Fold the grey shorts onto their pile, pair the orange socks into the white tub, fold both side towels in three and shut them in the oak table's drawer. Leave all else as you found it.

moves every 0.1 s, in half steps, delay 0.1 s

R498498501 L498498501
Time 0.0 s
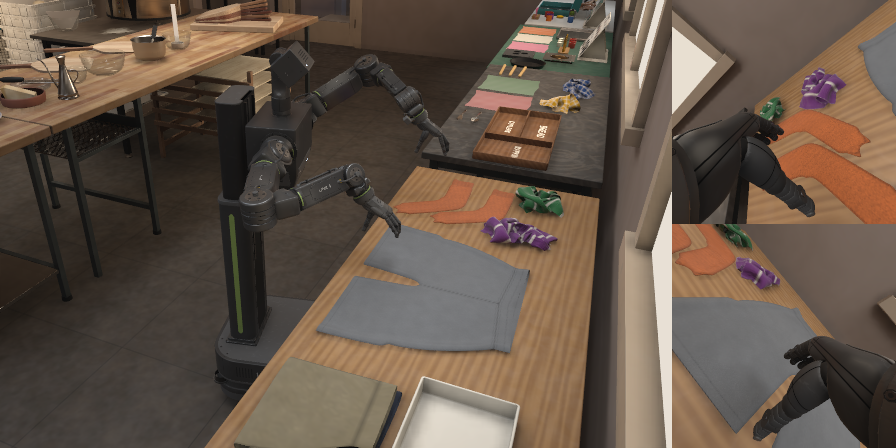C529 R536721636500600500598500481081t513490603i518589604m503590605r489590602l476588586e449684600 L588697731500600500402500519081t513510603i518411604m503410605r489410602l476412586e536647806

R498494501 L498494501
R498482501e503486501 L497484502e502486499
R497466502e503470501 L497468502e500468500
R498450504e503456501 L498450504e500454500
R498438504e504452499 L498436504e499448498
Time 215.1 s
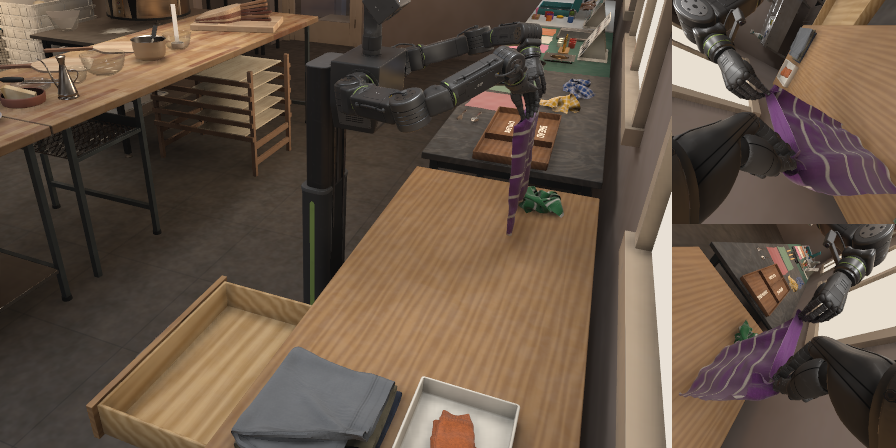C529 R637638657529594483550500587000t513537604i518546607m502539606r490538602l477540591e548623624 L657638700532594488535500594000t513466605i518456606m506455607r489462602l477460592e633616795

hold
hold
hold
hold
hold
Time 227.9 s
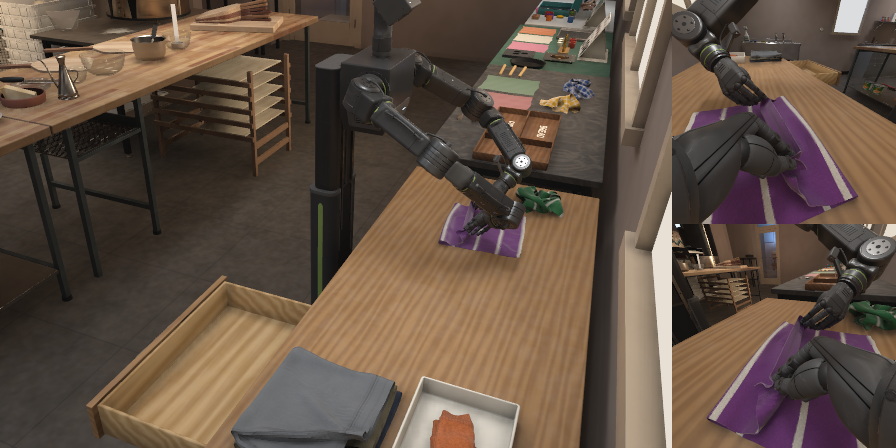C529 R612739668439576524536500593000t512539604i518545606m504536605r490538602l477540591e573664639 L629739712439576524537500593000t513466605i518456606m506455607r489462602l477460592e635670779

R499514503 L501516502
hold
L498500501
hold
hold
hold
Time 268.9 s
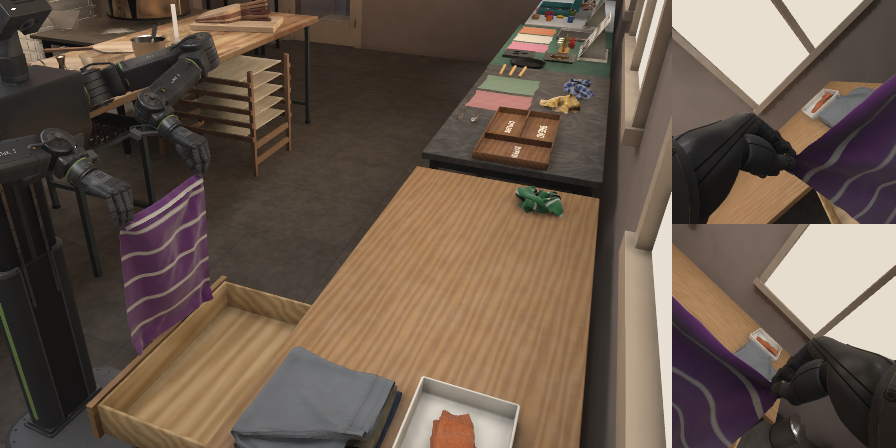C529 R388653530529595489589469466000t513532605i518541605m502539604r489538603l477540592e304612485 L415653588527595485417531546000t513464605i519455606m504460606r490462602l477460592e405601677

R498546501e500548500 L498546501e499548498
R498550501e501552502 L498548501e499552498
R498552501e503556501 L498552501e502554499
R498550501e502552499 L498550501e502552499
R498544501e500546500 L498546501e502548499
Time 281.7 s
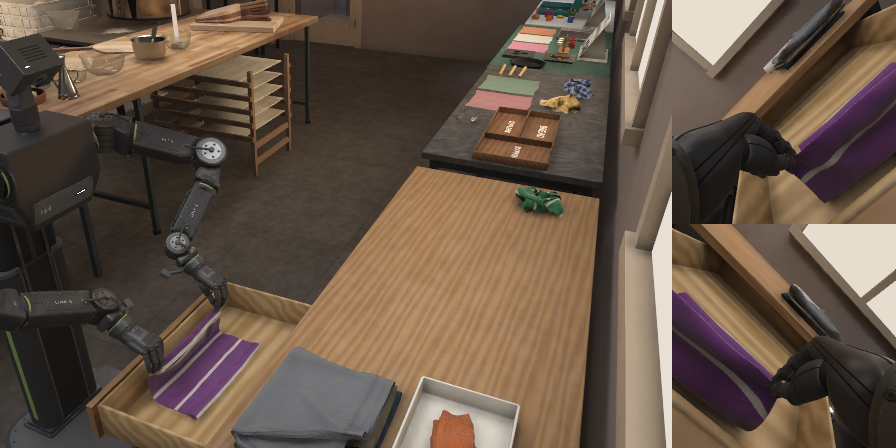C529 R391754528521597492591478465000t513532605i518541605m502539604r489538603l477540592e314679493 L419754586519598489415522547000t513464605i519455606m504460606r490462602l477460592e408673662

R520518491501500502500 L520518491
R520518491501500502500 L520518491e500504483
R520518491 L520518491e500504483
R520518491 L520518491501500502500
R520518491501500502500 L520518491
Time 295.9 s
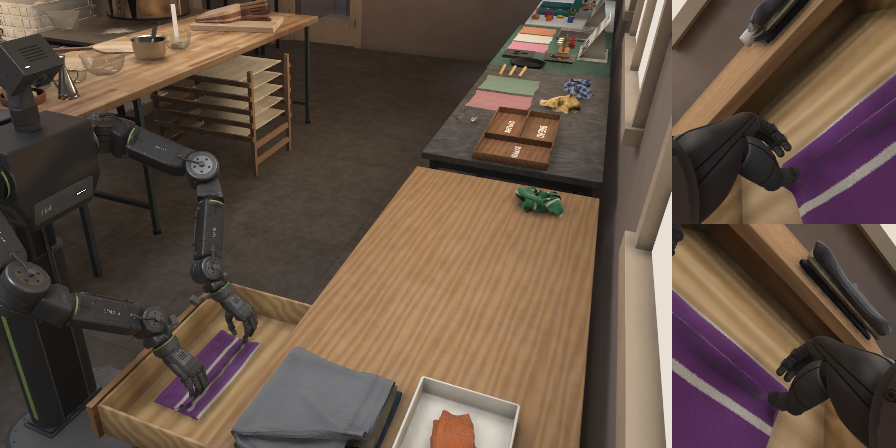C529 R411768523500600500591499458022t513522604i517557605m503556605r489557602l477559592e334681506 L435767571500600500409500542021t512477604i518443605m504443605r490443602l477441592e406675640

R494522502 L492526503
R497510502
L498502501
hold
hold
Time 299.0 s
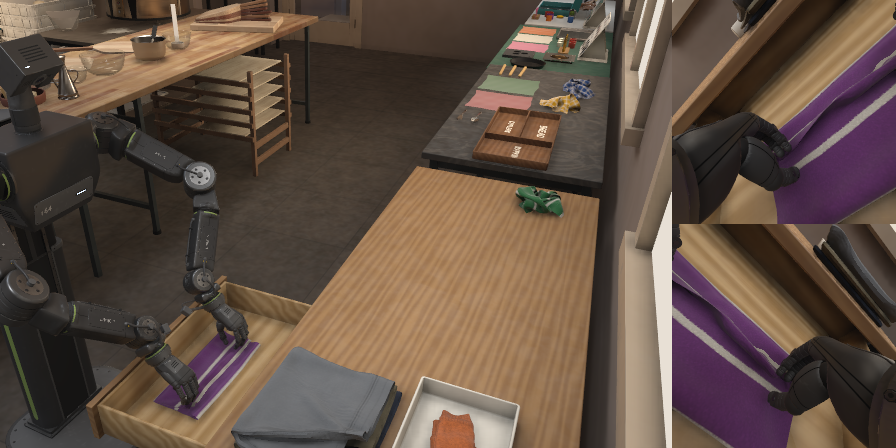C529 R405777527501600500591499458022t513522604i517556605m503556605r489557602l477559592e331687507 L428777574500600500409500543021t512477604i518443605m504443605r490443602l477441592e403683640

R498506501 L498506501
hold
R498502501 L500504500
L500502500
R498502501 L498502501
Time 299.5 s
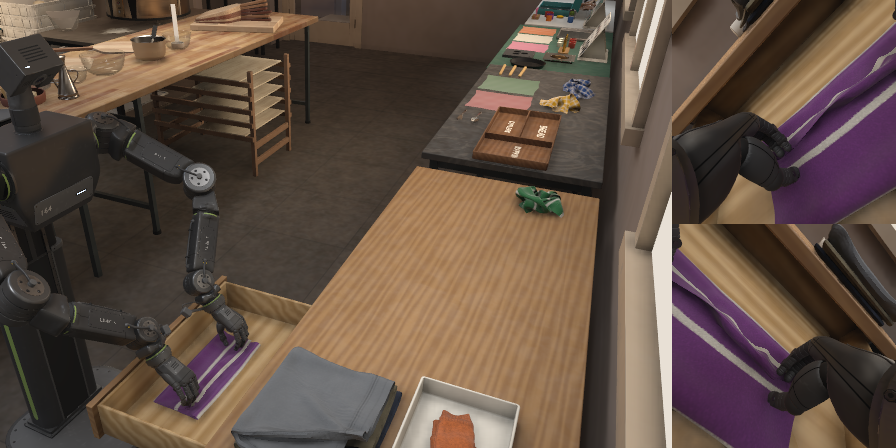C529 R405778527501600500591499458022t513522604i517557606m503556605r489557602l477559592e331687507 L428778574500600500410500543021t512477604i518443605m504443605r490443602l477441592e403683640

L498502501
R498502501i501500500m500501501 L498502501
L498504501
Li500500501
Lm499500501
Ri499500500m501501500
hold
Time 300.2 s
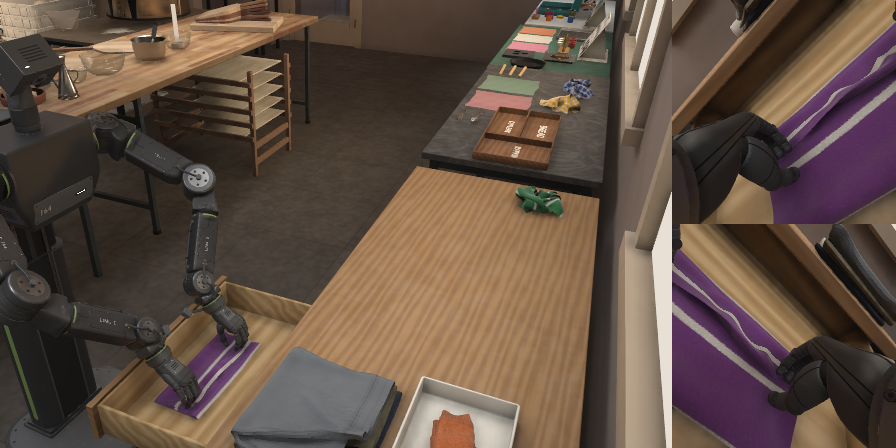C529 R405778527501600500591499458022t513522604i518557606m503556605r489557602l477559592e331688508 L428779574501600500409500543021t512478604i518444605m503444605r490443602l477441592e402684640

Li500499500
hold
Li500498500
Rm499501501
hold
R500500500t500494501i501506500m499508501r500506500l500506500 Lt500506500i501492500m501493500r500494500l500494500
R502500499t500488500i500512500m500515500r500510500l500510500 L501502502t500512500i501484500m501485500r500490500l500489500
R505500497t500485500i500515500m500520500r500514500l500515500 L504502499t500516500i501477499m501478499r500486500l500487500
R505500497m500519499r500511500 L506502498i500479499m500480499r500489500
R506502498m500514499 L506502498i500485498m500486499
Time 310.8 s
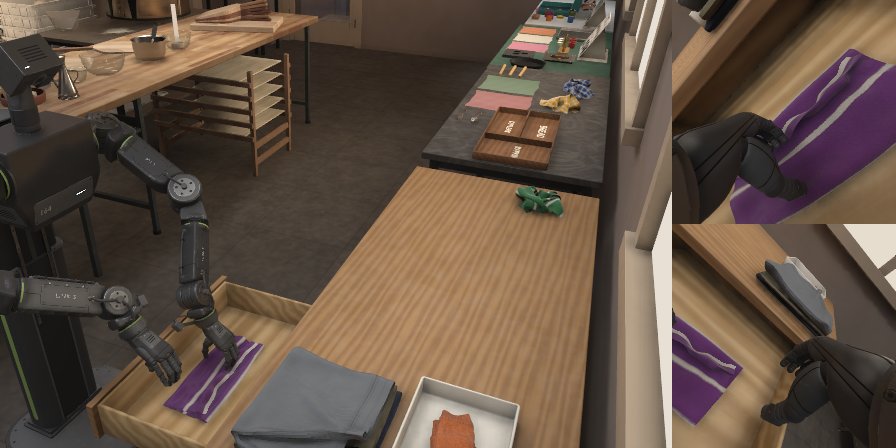C529 R400740507501600500591499458055t513506604i518573606m503573605r489573602l477575592e316663489 L421776556482598509411480541054t513494605i518427605m504427605r490427602l477425592e396684623

hold
hold
R501498504
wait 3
L503498501
L507498500
L509498499
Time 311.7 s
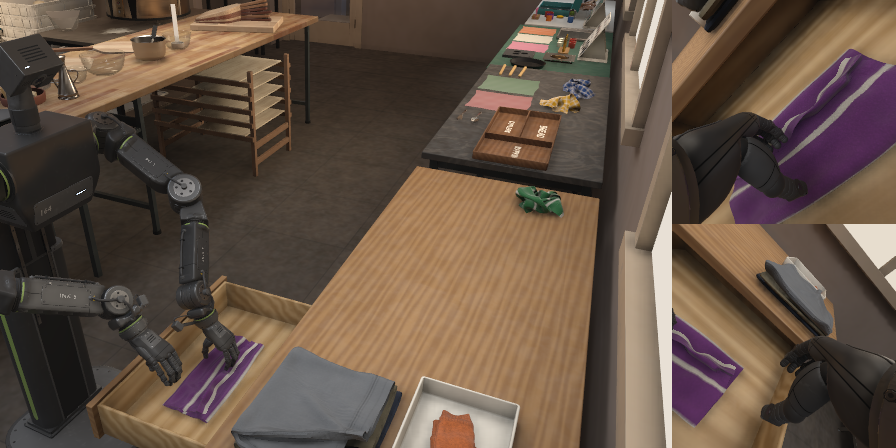C529 R401740507501600500591499458055t513506604i518573606m503573605r489573602l477575592e317663489 L421776555482598509411480541054t513494605i518427605m504427605r490427602l477425592e396684623

R498500501 L511500498
L511500498498502501500
L511500498
L511498498
L511498498
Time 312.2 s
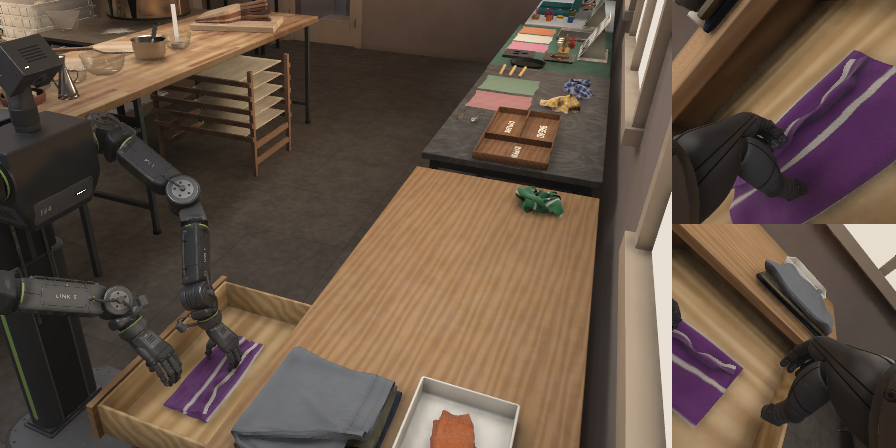C529 R401740507501600500591499458055t513506604i518573606m503573605r489573602l477575592e317663489 L423776554481598509411479542054t513494605i518427605m504427605r490427602l477425592e395685621

L506498498500500500500
L503498501
hold
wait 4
L498496504
hold
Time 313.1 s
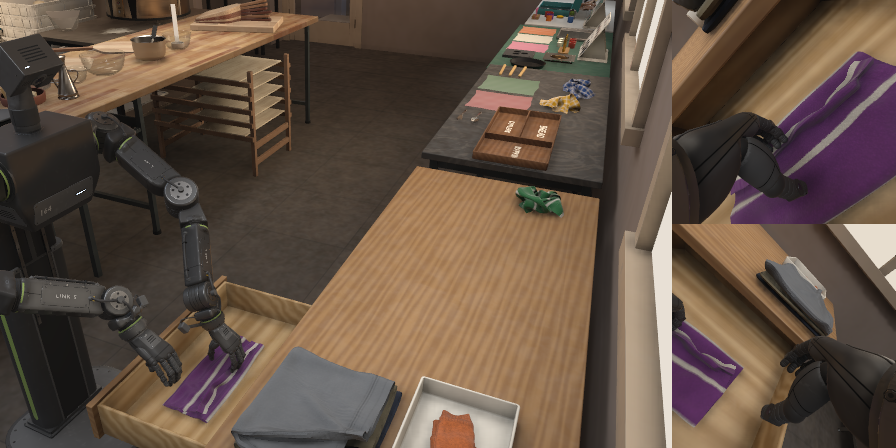C529 R401740507501600500591499458055t513506604i518573606m503573605r489573602l477575592e317663489 L425777554481598509412479542054t513494605i518427605m504427605r490427602l477425592e394686620

hold
hold
L499500503
L498502501500498500500
L500502500
L504500499
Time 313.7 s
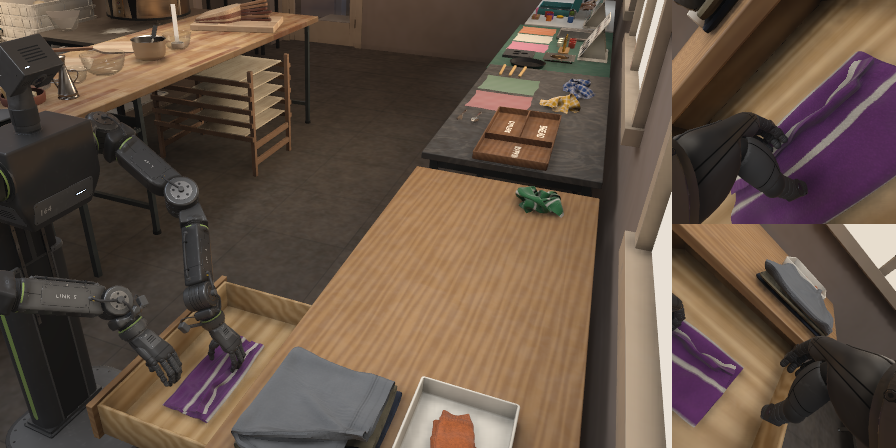C529 R401740507501600500591499458055t513506604i518573606m503573605r489573602l477575592e317663489 L425777554481598509412479542054t513494605i518427605m504427605r490427602l477425592e394686620

L507498500
L507498500
L507498500
L506498498
hold
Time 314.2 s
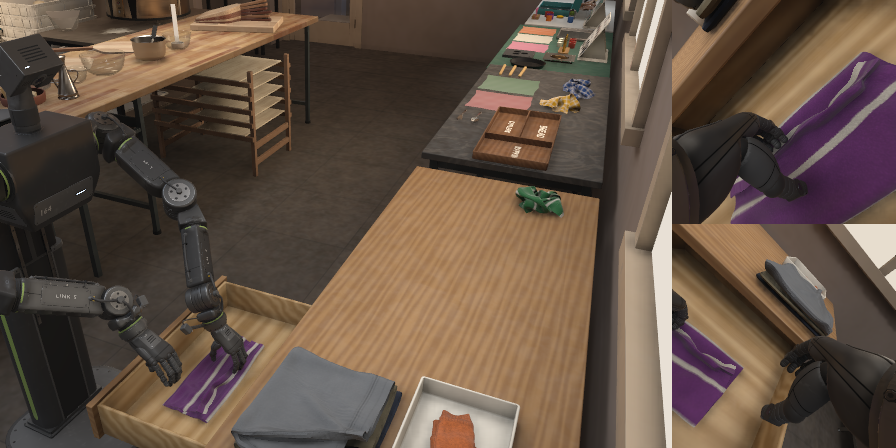C529 R401740507501600500591499458055t513506604i518573606m503573605r489573602l477575592e317663489 L426777553481598509411479541054t513494605i518427605m504427605r490427602l477425592e393687619

hold
L499498503
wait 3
R502510503501500504500e517500508 L499478506
R506522505503500508500e525502512 L500458507
R509530506504502509500e533508516 L502444511
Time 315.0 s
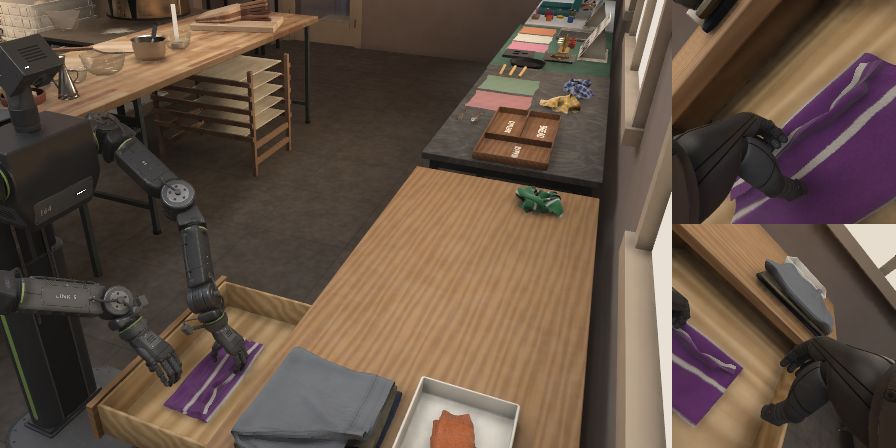C529 R401741507500600500591500458055t513506604i518573606m503573605r489573602l477575592e317663490 L427776553481598509411479541054t513494605i518427605m504427605r490427602l477425592e392686618

R511532509503500508500 L504442512
R516532520504500509500 L505442525498502497500
R521534534504500509500 L509442538497502492500e541450549
R528532544505500511500 L512444550496504491500
R530532547505500511500 L516444555496504491500
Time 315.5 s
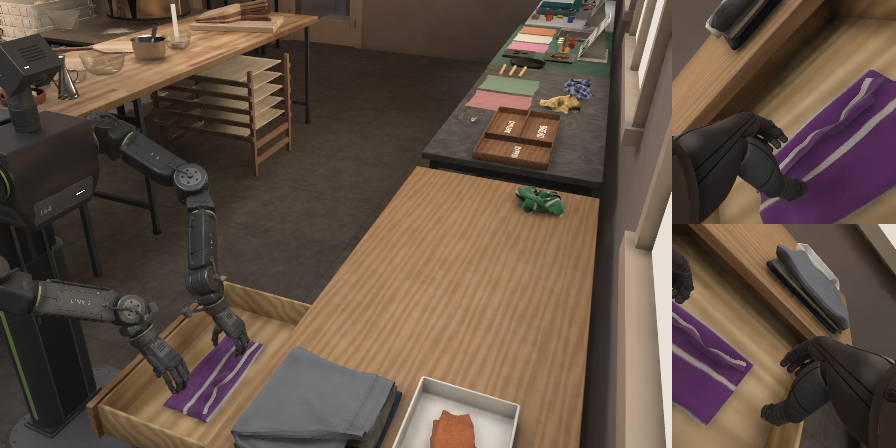C529 R404748510493600503590508458055t513506604i518573606m503573605r489573602l477575592e324665494 L428764556484598508411482542054t513494605i518427605m504427605r490427602l477425592e401677627

R531532549505500511500 L516444555494502492500
R528532548505500511500 L516444555494502492500
R528532548505500511500 L515444553496502491500
R527534547504500509500 L515444553496504491500e518458558
R526542545502500506500 L513444554496504491500
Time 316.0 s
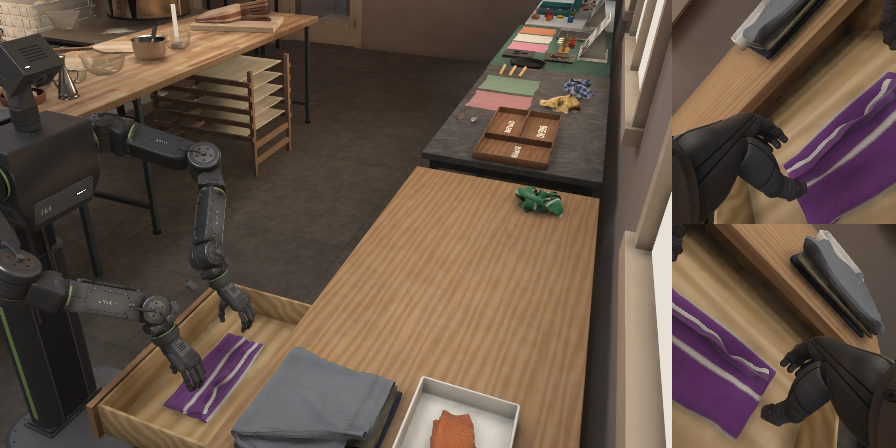C529 R410756520484598508589518458055t513506604i518573606m503573605r489573602l477575592e335670502 L432752567491600504411490544054t513494605i518427605m504427605r490427602l477425592e408667642

R522552546e540534555 L512444557496504491500
R519558545 L511442558496506491500
R513556544500500500500 L510444556496506491500
R501546536 L507452549
R483536529 L506462537
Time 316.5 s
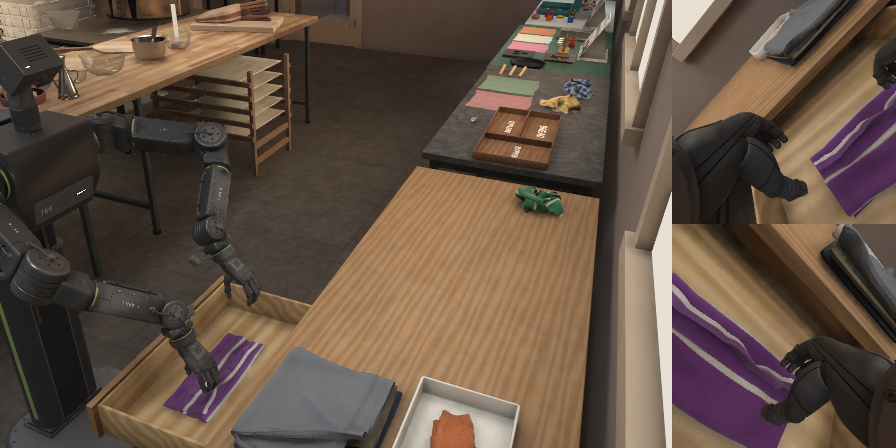C529 R415767530480598509588521459055t513506604i518573606m503573605r489573602l477575592e343678513 L436740579499600501412499548054t513494605i518427605m504427605r490427602l477425592e411659657

R476528519 L503472525
R479524512 L502480518500500500500
R486524505 L502486513
R492524503 L500490510
R496516501 L499494506
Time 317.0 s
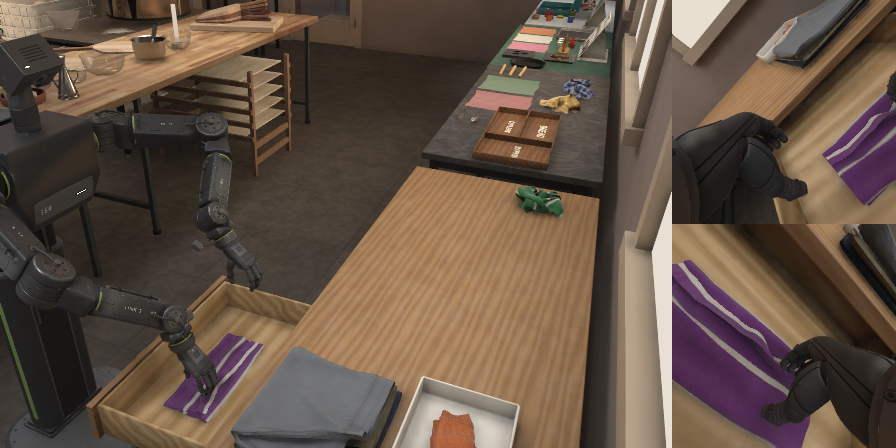C529 R412774534480598509588521459055t513506604i518573606m503573605r489573602l477575592e343682516 L437734585500600500412500548054t513494605i518427605m504427605r490427602l477425592e410655664

L498496504
hold
hold
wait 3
R497498499 L498500497
hold
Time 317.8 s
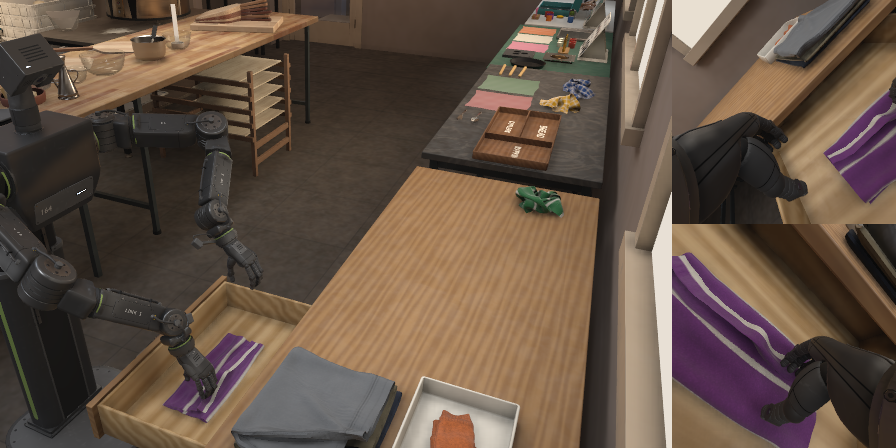C529 R412776534481598509588521459055t513506604i518573606m503573605r489573602l477575592e343684517 L437733586500600500412500548054t513494605i518427605m504427605r490427602l477425592e410655665

hold
R497498499
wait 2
R497500499
R499502498501500497500
R501502497
R505500497
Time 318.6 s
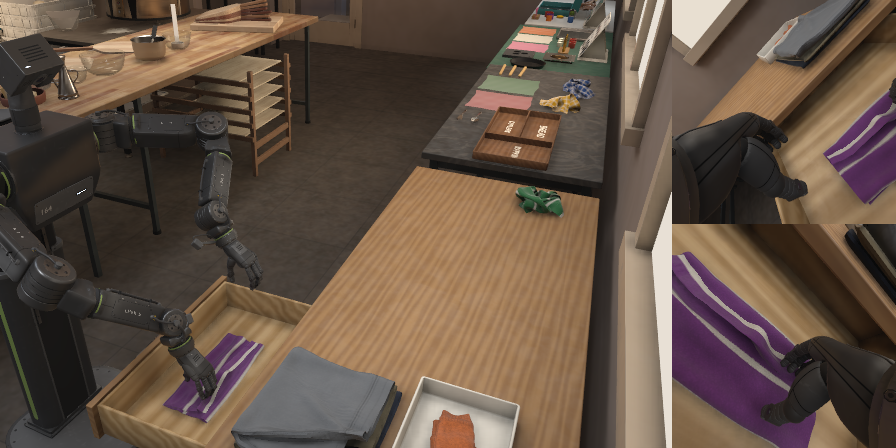C529 R412777534481598509589521459055t513506604i518573606m503573605r489573602l477575592e342684517 L437733586500600500412500548054t513494605i518427605m504427605r490427602l477425592e410655665

R508498497
R508498497
R507498495
R507498495
R507498495
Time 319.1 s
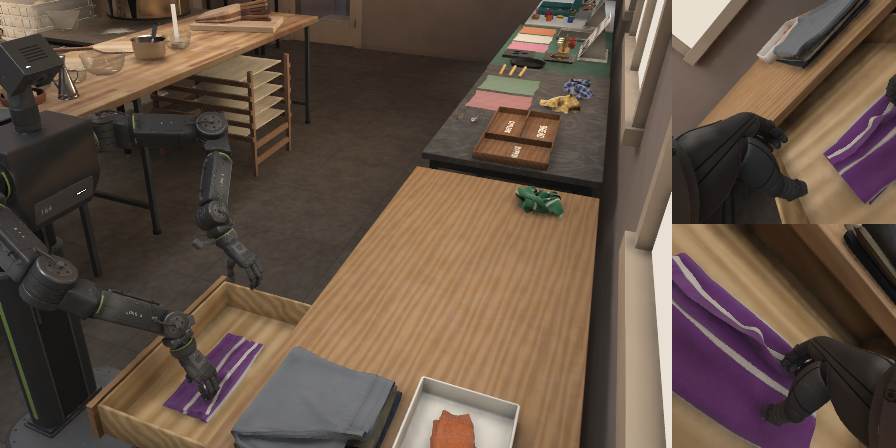C529 R414777533482598509589520459055t513506604i518573606m503573605r489573602l477575592e343685518 L437733586500600500412500548054t513494605i518427605m504427605r490427602l477425592e410655665

R507498495
hold
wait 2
R498498501
hold
hold
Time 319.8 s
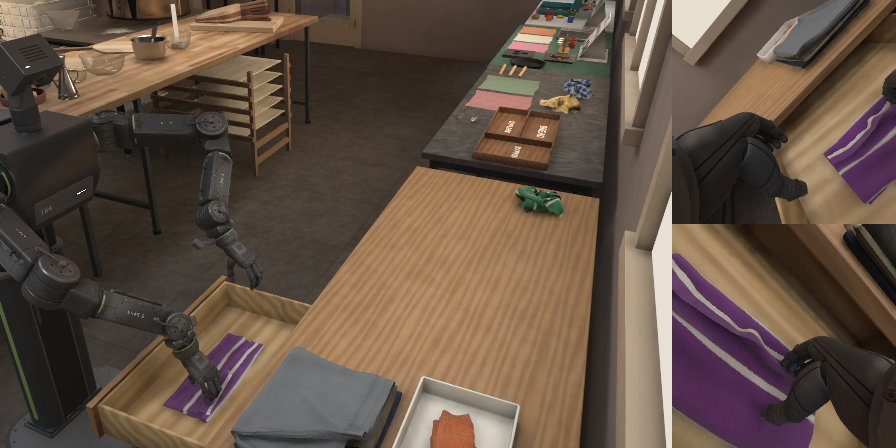C529 R416777532482598509589520459055t513506604i518573606m503573605r489573602l477575592e344685519 L437733586500600500412500548054t513494605i518427605m504427605r490427602l477425592e410655665

R502500499
R506500498
R508500497
R507498495498498501500
R505498494
R507498495
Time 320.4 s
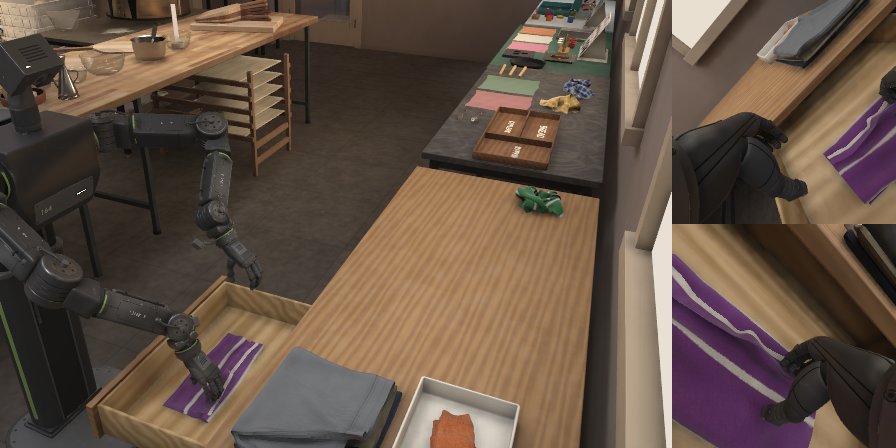C529 R417777532481598509589521459055t513506604i518573606m503573605r489573602l477575592e344685521 L437733586500600500412500548054t513494605i518427605m504427605r490427602l477425592e410655665

R508500494500500500500
R508500494
R507498493
R505498494
hold
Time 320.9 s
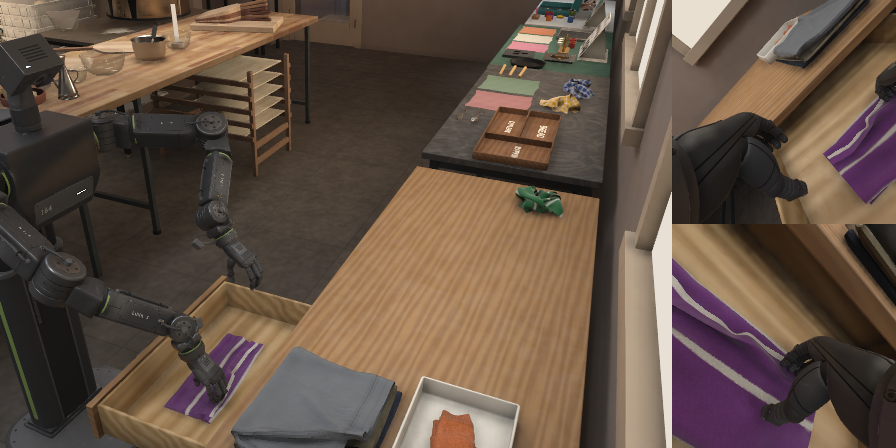C529 R419777530481598508589521459055t513506604i518573606m503573605r489573602l477575592e346686523 L437733586500600500412500548054t513494605i518427605m504427605r490427602l477425592e410655665

hold
hold
hold
R497464499e504474481 L497522492503498505500e503506476
R496432498502502499500i500500499e499450457 L496546483505496511500e503518459
R487418485499500496500 L492562471507494514500e502528440
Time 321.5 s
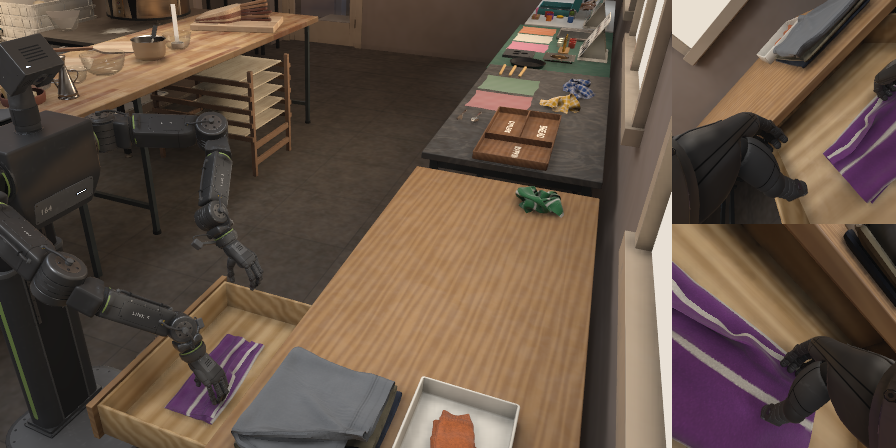C529 R420777530481598508589521459055t513506604i518573606m503573605r489573602l477575592e346685523 L437733586500600500412500548054t513494605i518427605m504427605r490427602l477425592e410655664

R472426470497498492500 L491564465507494514500e500536437
R466434461495496489500 L488562462507494514500e497540432
R462438458496496488500i500500501 L487564460507496514500e494540431
R463438457496496488500 L487562460507494514500
R462440458495496489500 L488562462506494513500
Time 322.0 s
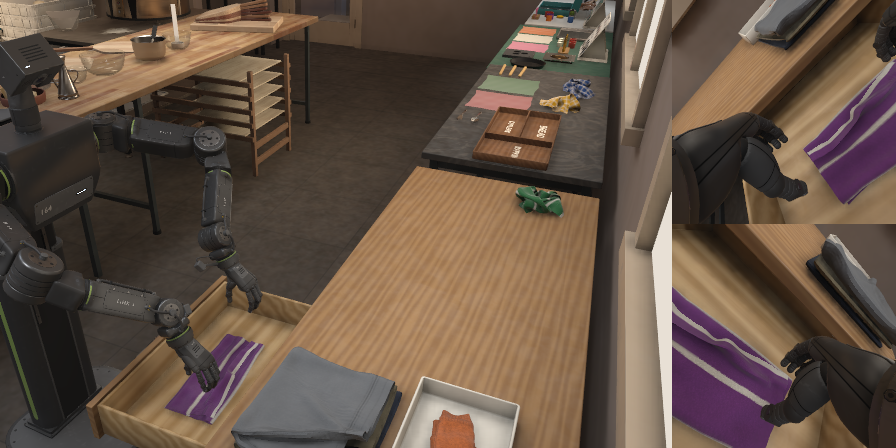C529 R416760524487599506590514460055t513505604i518573605m503573605r489573602l477575592e340673507 L435748579488599506411486544054t513494605i518427605m504427605r490427602l477425592e410662651

R466440465495496489500 L486556466504496509500
R470440470496496491500 L486550469
R471440476497496492500 L484546473
R471442476497496492500 L484546473
R472442478497496492500e461466471 L484546473
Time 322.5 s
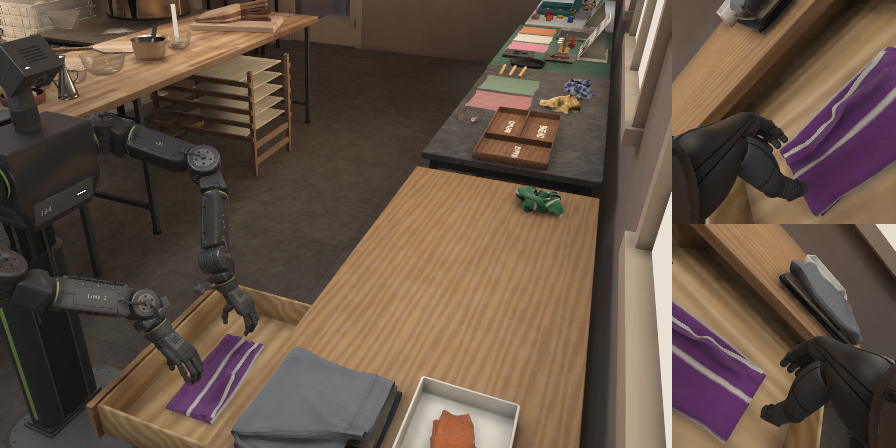C529 R409747516495600502592505462055t513505604i518573606m503573605r489573602l477575592e328666496 L433761571481598509411479541054t513494605i518427605m504427605r490427602l477425592e407671639

R472444478497498492500e463466474 L485544474
R479454483 L483544482
R483466490499500498500 L481542494e480542485
R489476495 L486536500e482538495
R492480498 L491530504e485530496
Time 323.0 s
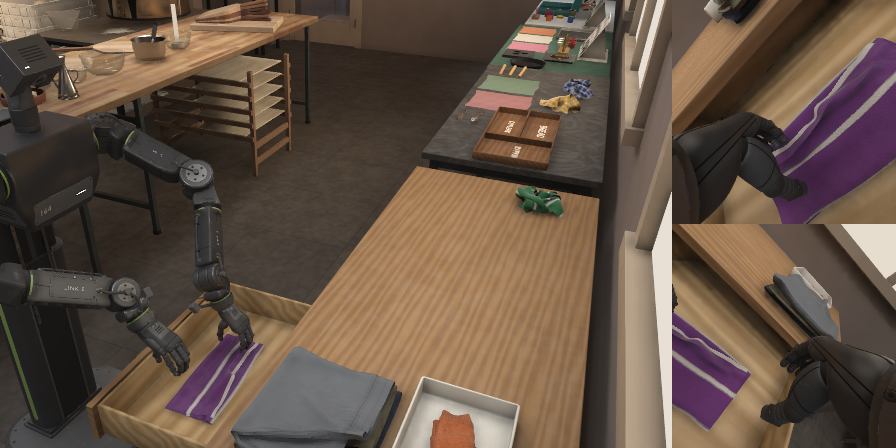C529 R404737511500600500593500464055t513505604i518573606m503573605r489573602l477575592e320659491 L429771566481598509411479541054t513494605i518427605m504427605r490427602l477425592e403679633

R493484500 L493526505
R493486500 L496520505
L498512504
hold
L498500501
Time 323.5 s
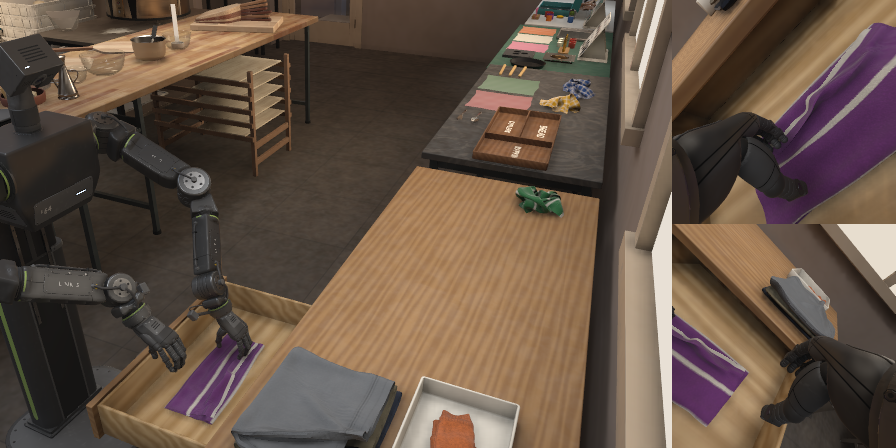C529 R403733511500600500593500464055t513505604i518573606m503573605r489573602l477575592e318657490 L428777566481598509411479541054t513494605i518427605m504427605r490427602l477425592e400684632

R499498503
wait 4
R499498503
L499498503
hold
R498498504
hold
hold
L503500501
L507500500
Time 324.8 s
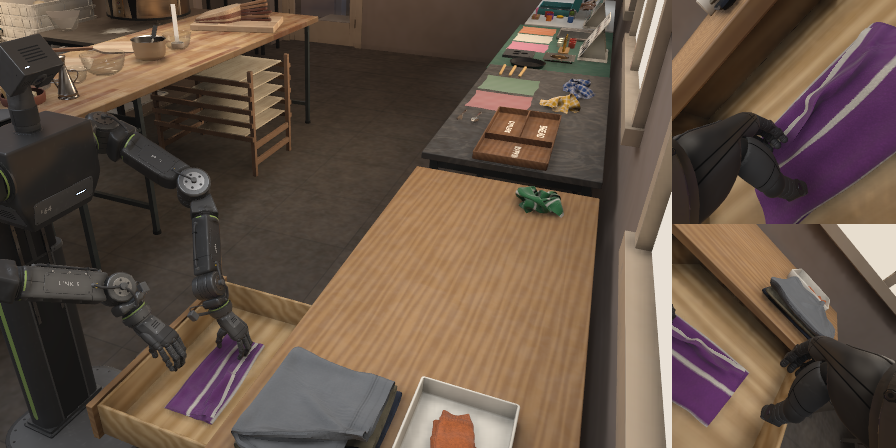C529 R403733511500600500593500464055t513505604i518573606m503573605r489573602l477575592e319657490 L428777566481598509411479541054t513494605i518427605m504427605r490427602l477425592e400684632

L511500498
L511500498
L511500498
L511500498
hold
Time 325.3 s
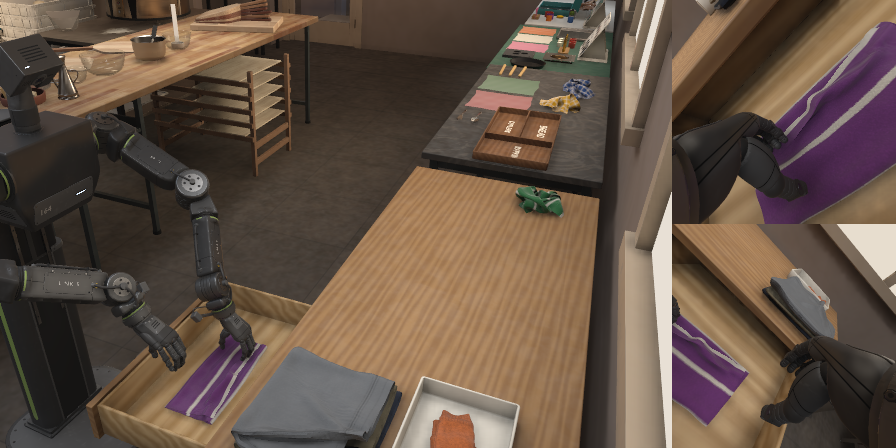C529 R403733511500600500593500464055t513505604i518573606m503573605r489573602l477575592e319657490 L431777565481598509411479541054t513494605i518428605m504428605r490427602l477425592e399685630

L503500501m499498500
Li500499500
hold
Lm500498500
hold
Li500498500m500498500
L501498502
L504498499
L508498497
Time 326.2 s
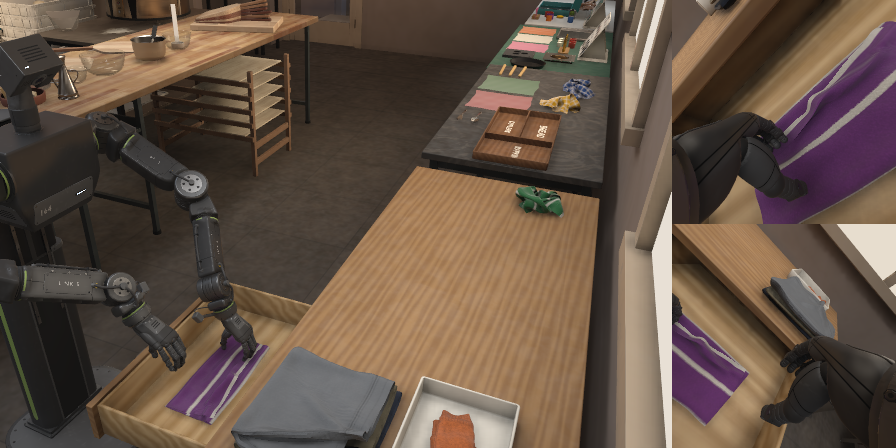C529 R403733511500600500593500464055t513505604i518573606m503573605r489573602l477575592e319657490 L432777565481598509411479541055t513494605i518427605m503427605r490427602l477425592e399685630

L508498497
L508498497
L508498497
L508500497m500499501
hold
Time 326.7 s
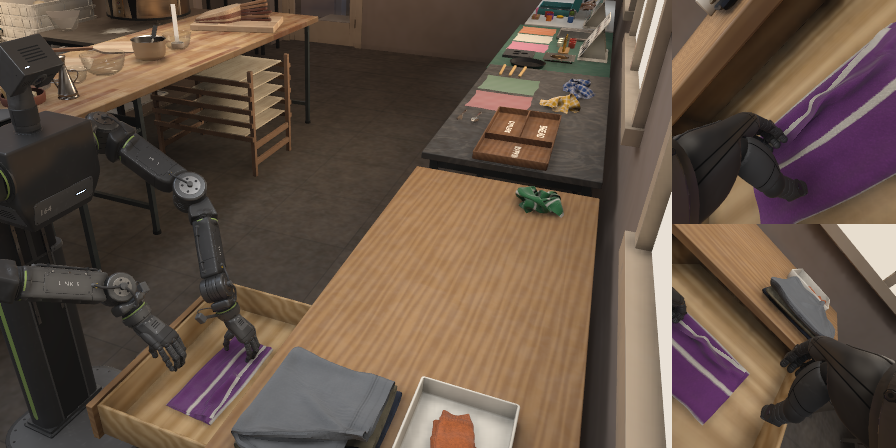C529 R403733511500600500593500464055t513505604i518573606m503573605r489573602l477575592e319657490 L434777564481598509411479541055t513494605i518427605m503426605r490427602l477425592e398686628

hold
Li500500499
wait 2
L498496504i500500501m501499500
L498494504
hold
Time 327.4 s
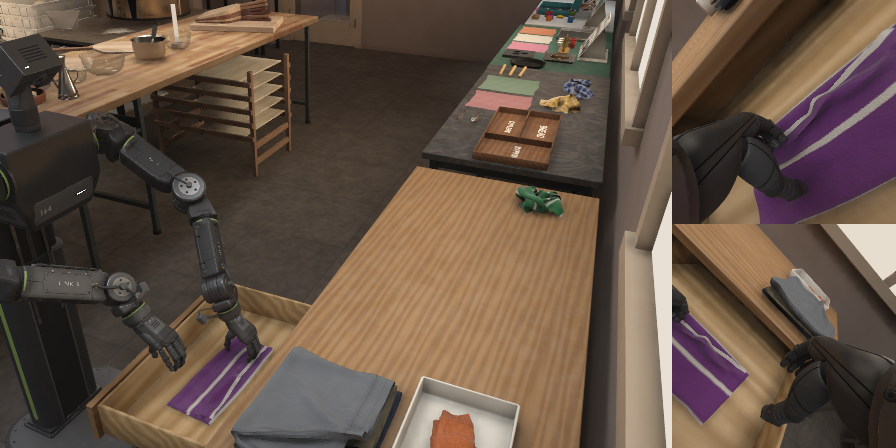C529 R403733511500600500593500464055t513505604i518573606m503573605r489573602l477575592e319657490 L434777564481598509411479541055t513494605i518426605m504427605r490427602l477425592e397686627

Lm500499500
Lm499500500
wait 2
L503498501
L506498498
L508498497
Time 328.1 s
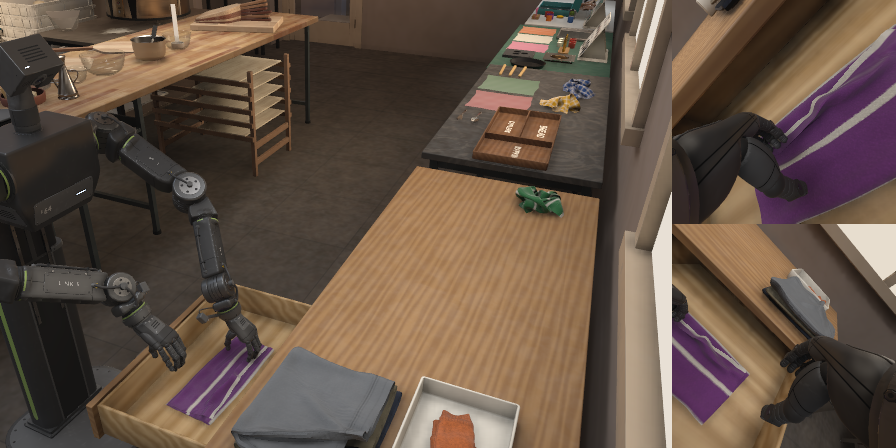C529 R403733511500600500593500464055t513505604i518573606m503573605r489573602l477575592e318657490 L435777564481598509411479541055t513494605i518427606m503427605r490427602l477425592e398686627

L509498496
L509498496
L511498498
hold
hold
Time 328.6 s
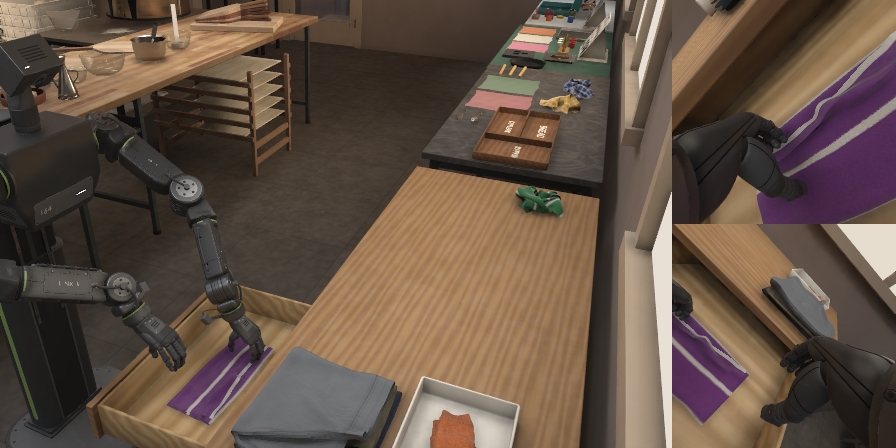C529 R403733511500600500593500464055t513505604i518573606m503573605r489573602l477575592e318657490 L437777562481598509411479541055t513494605i518427606m503427605r490427602l477425592e396687625

hold
hold
L498464501
L498432504
L498416518498502497500e551434553
R499498503 L495424535495502493500
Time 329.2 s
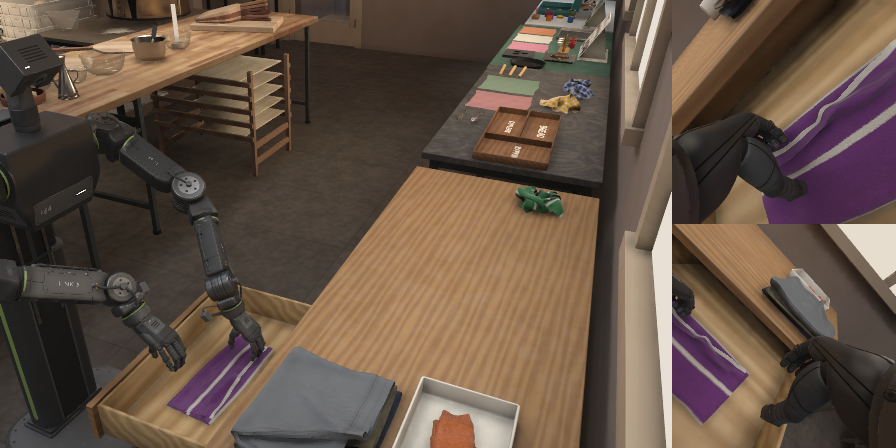C529 R403733511500600500593500464055t513505604i518573606m503573605r489573602l477575592e318657490 L438772562481598509411479541055t513494605i518427606m503427605r490427602l477425592e398684627

L495432545495504489500
L495434549495504489500
L495434549495504489500
L495436549495504489500
L497434548495504489500
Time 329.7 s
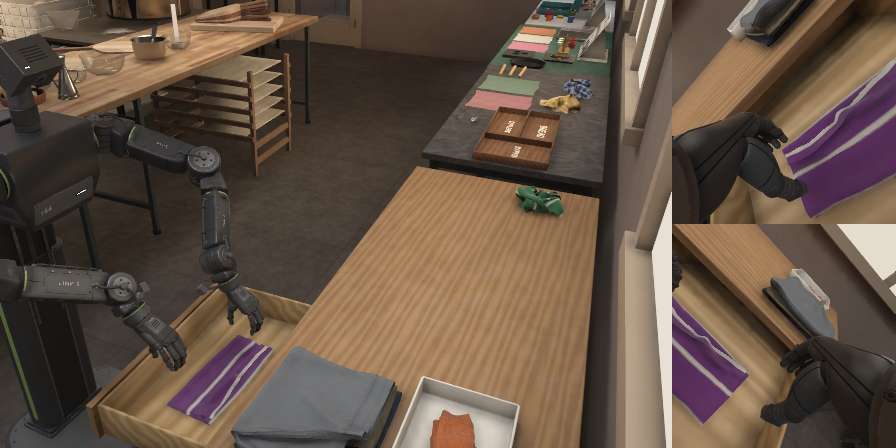C529 R403733511500600500593500464055t513505604i518573606m503573605r489573602l477575592e319657490 L437757570489599505411488544055t513494605i518427606m503427605r490427602l477425592e408671643

L497432548494504492500e513454564
L498430547495504493500
L498430547495504493500
L498430547497504492500
L496434544497502492500
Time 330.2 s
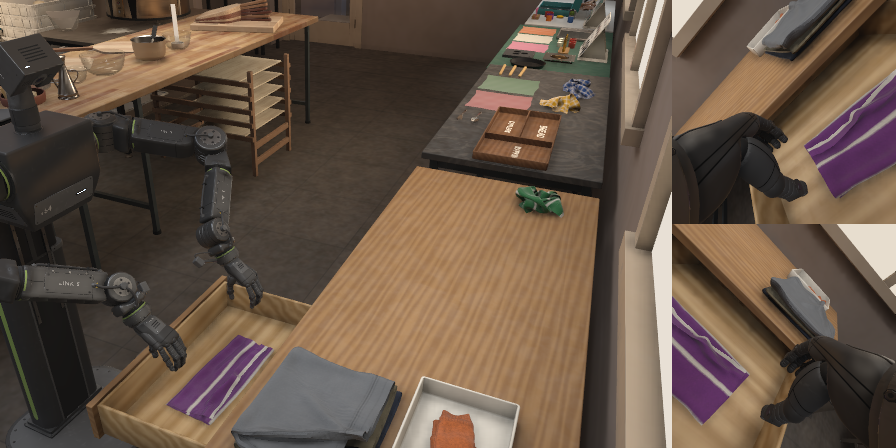C529 R403733511500600500593500464055t513505604i518573606m503573605r489573602l477575592e319657490 L437742580496600502412496547055t513494605i518427606m503427605r490427602l477425592e410661658

L497454531
hold
L499494506500502500500
hold
hold
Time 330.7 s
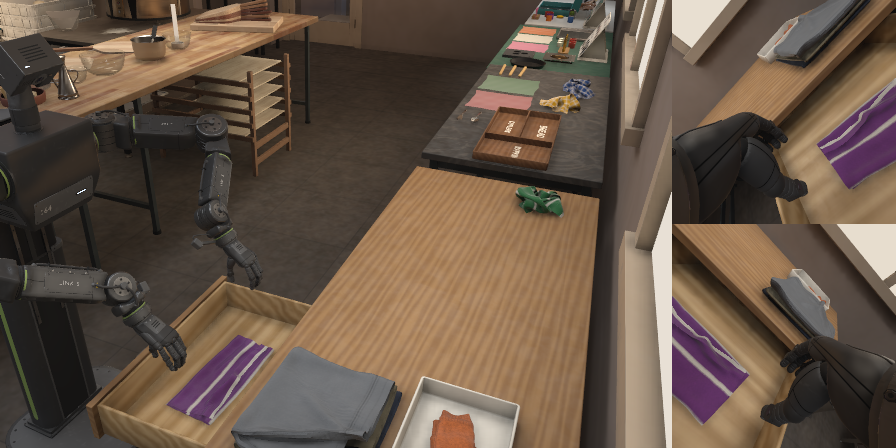C529 R403733511500600500593500464055t513505604i518573606m503573605r489573602l477575592e319657490 L437733586500600500412500548055t513494605i518427606m503427605r490427602l477425592e410657666

L498496501
R498488501e501492502 L498488501e503484493
R498472501e503476501 L498472501e501470494
R498452501e500460500 L497454499e501458497
R497440502e500448500 L497442499e500450500
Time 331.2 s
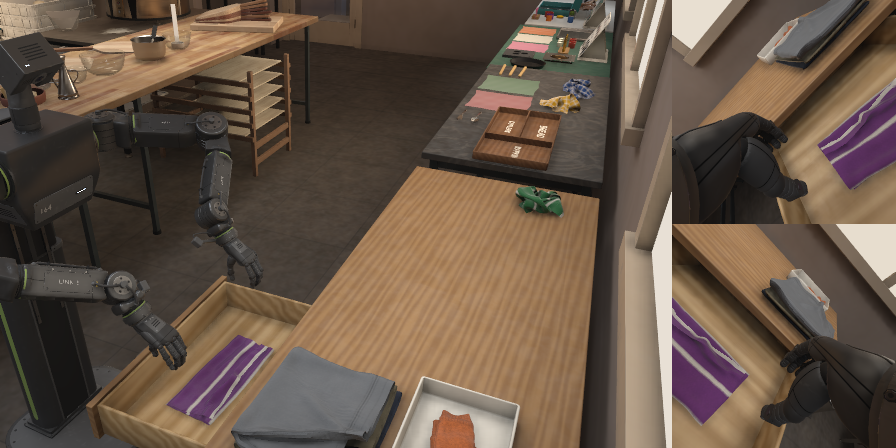C529 R403731511500600500593500464055t513505604i518573606m503573605r489573602l477575592e319656490 L437731586500600500413500549055t513494605i518427606m503427605r490427602l477425592e410654666

R497436502e500442500 L498436501e500444500
R498440501e503442501 L497440502e501442497
R498450501e504452502 L497450502e501450497
R498466501e505460504 L498466501e500460493
hold
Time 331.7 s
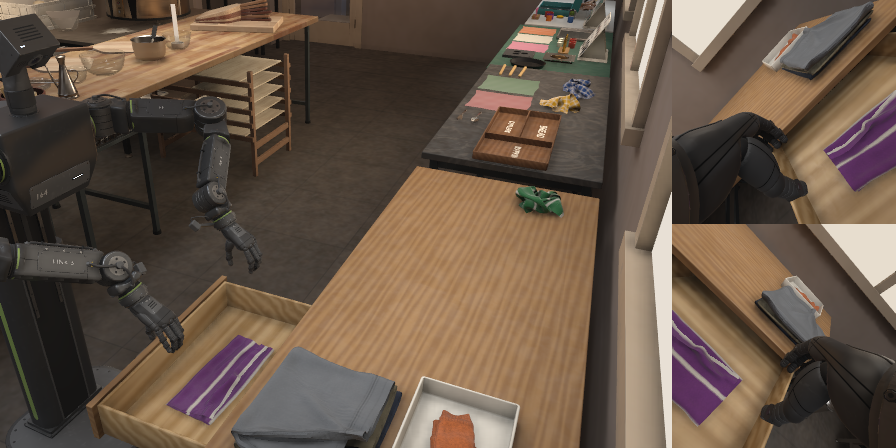C529 R403720511500600500593500464055t513505604i518573606m503573605r489573602l477575592e318644489 L437720586500600500413500549055t513494605i518427606m503427605r490427602l477425592e410643667

hold
hold
L498498501
hold
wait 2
B502503500
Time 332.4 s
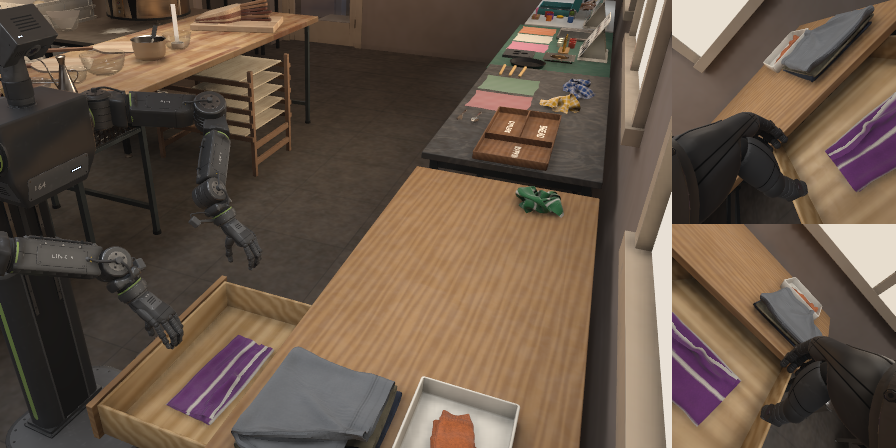C529 R403717511500600500593500464055t513505604i518573606m503573605r489573602l477575592e319641490 L437717586500600500413500549055t513494605i518427606m503427605r490427602l477425592e410640666

B504507500
B507511500
B509515500
B512519500
B514523500
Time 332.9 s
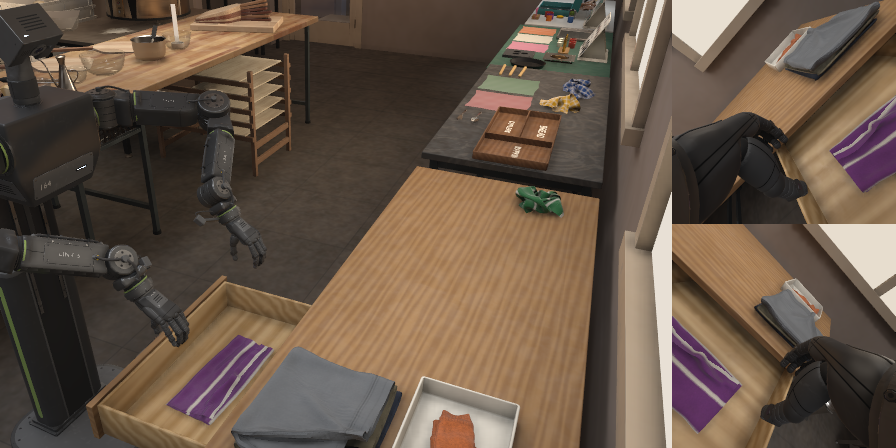C529 R407717514500600500593500464055t513505604i518573606m503573605r489573602l477575592e323641492 L441717588500600500413500549055t513494605i518427606m503427605r490427602l477425592e414640669

B516526500
B518530500
B520534500
B522537499
B524540499
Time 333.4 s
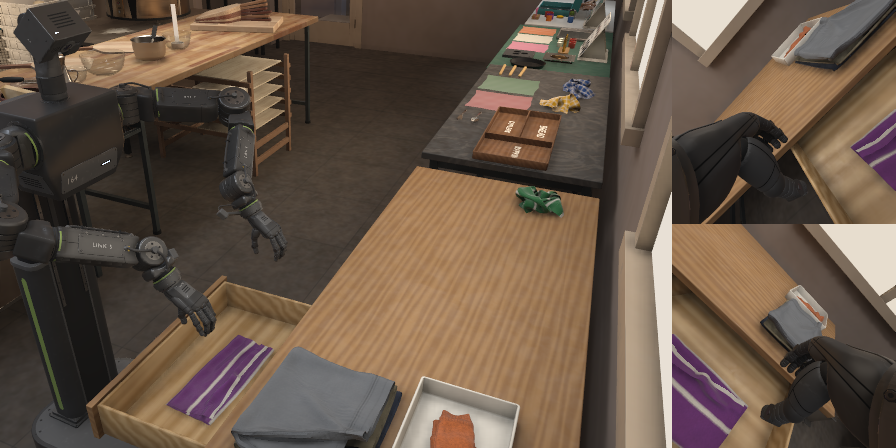C529 R421717523500600500593500464055t513505604i518573606m503573605r489573602l477575592e337641501 L455717597500600500413500549055t513494605i518427606m503427605r490427602l477425592e428640678

B526543500
B528546500
B529549500
B531552500
B532554500
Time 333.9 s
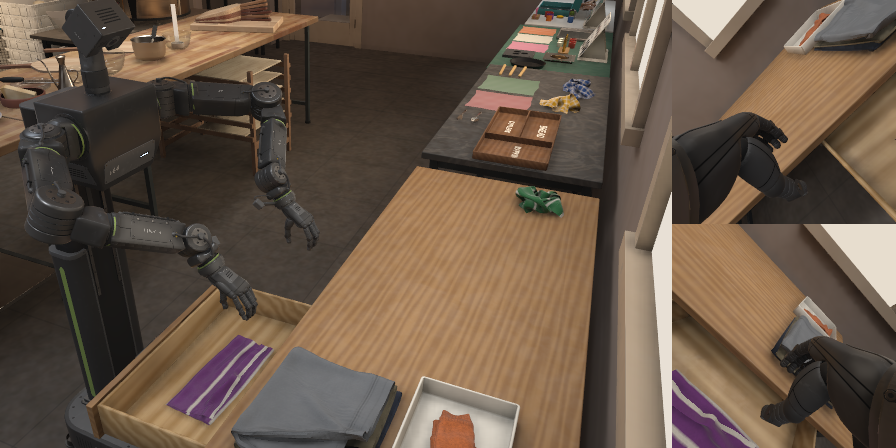C529 R444717537500600500593500464055t513505604i518573606m503573605r489573602l477575592e360641516 L478717612500600500413500549055t513494605i518427606m503427605r490427602l477425592e451640692

B534556499
B535558499
B537560500
B537561500
B538563500
